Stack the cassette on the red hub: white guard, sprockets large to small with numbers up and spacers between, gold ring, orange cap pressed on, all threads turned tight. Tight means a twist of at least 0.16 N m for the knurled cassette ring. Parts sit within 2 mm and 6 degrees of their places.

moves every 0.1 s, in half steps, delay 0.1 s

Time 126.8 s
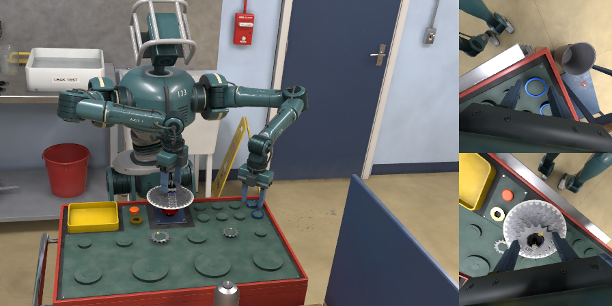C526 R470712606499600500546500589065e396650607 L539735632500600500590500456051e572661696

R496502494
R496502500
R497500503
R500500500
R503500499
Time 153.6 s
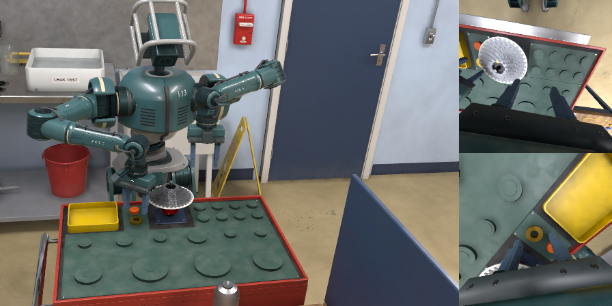C526 R445727591499600500407499537054e373666607 L502694615503599486598500517061e551633681

R500500500 L606498530492496499500e566516577
L606500532492498499500e562522577
L600502530493498497500e554526574
L596510528493496497500e548532569
L585520524493498497500e538532561
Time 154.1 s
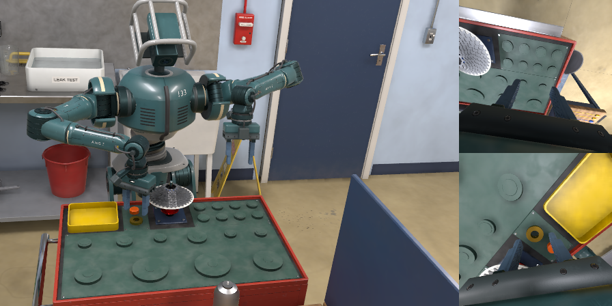C526 R445727591499600500407499537054e372666607 L529694624505598478598500520061e567640701

L566526518494498498500
R500500500 L539526511
L516520504
L504512502
hold
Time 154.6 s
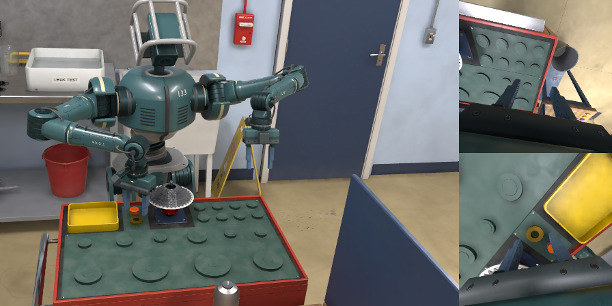C526 R445727591499600500407499537054e372666607 L541700627506597475598500521061e571645708

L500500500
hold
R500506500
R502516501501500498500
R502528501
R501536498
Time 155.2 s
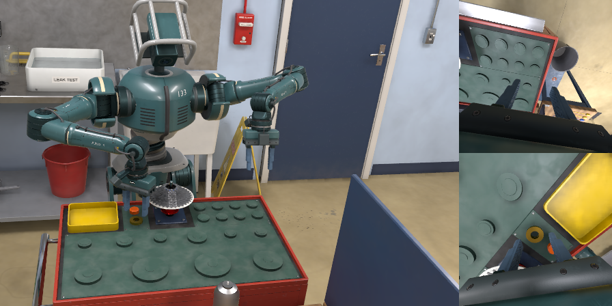C526 R445730591499600500407499537054e372668607 L541700627506597476598499521061e571645708

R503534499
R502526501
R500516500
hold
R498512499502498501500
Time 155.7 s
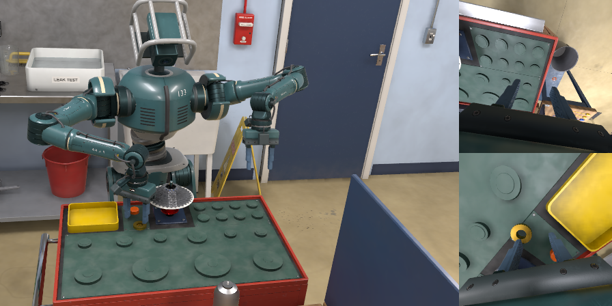C526 R446735591500600499407501537053e373670607 L541700628506597475598499521061e571645708

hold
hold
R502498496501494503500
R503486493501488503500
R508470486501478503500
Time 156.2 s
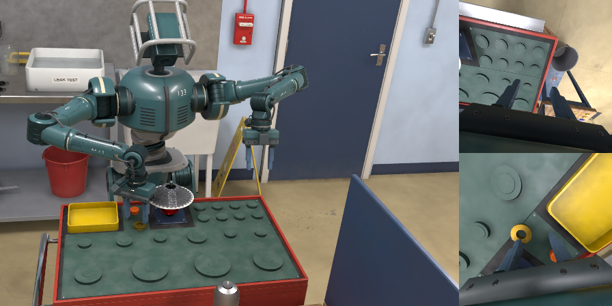C526 R446734591500600500406500534054e373670607 L541700628506597476598499521061e571645708

R511462483500470504500
R513470479498468504500
R514482477498468504500
R510490480499474502500
R507496488499484502500e512490498
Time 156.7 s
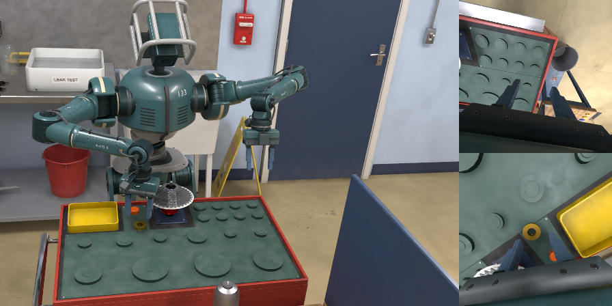C526 R449728586497600499400498508054e378668606 L541700627506597475598499521061e571645708

hold
R501500498500498500500
R500500500
hold
R500502500
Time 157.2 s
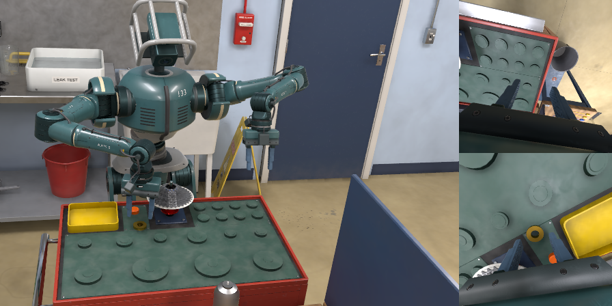C526 R449727585497600499400497503054e379666605 L541700627506597476598499521061e571645708

R500512500
R500524500501500498500
R500534500
R498536499501500498500
R500530500
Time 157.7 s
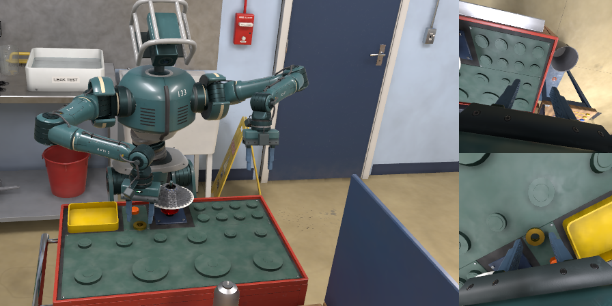C526 R449734585498600500400498503054e379670605 L541700627506597476598499521061e571645708

R500520500
R500510500
hold
hold
R500500500500500500476
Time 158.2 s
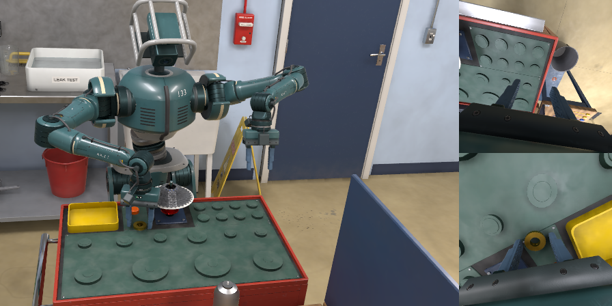C526 R449736585498600500400498503054e379671605 L541700627506597475598499521061e571645708

hold
hold
hold
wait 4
R500498500
R500488500
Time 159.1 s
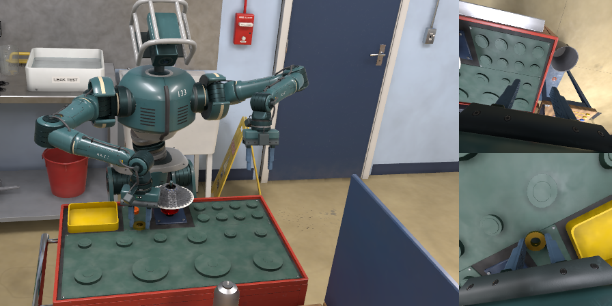C526 R449736585498600500400498503038e379671605 L541700627506597476598499521061e571645708

R500476500
R500470500
R500472500
R500482500
hold
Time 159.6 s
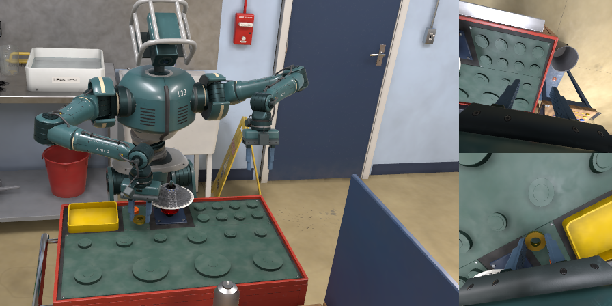C526 R449730585499600500400499503038e378669605 L541700627506597475598499521061e571645708

hold
R500484500500496500500
R500466500500488500500
R500442500500472500500e498470504
R500422500500458500500
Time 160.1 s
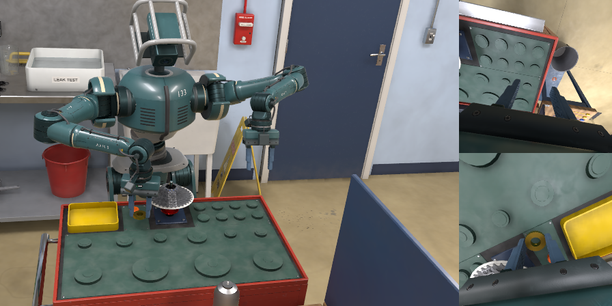C526 R449723585499600500400499493038e378665606 L541700627506597476598499521061e571645708

R502404501500446500500
R505396504500438500500
R516400515500430500500
R529406529500424500500e531456504
R549432550500422500500
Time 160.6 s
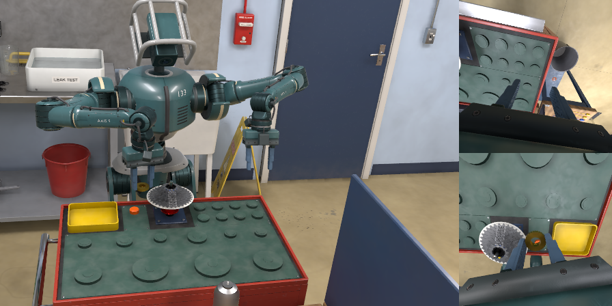C526 R453697588500600499421499438038e381655607 L541700627506597476598499521061e571645708

R564464565500426500500
R570500572500432500500
R565530568500444500500
R549556550500460500500e537518494
R530568532500474500500e522524494
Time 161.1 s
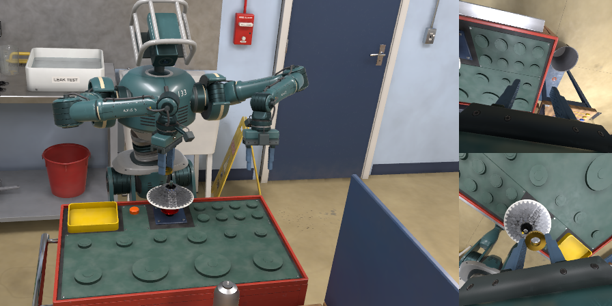C526 R469699604499600499466499406038e395655606 L541700627506597476598499521061e571645708

R514558514501488498500e507524494
R504540506
R500520500
hold
hold
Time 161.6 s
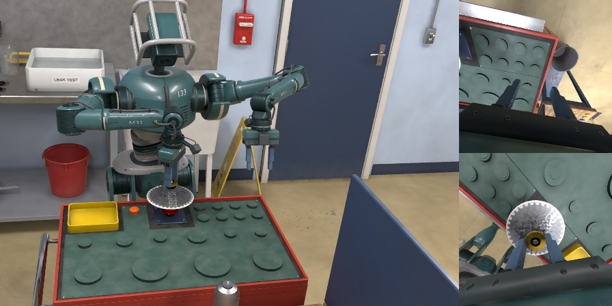C526 R470708606500600499471499404038e395659605 L541700627506597476598499521061e571645708

hold
R499504502
R499510502
R500510500
R500506500
hold
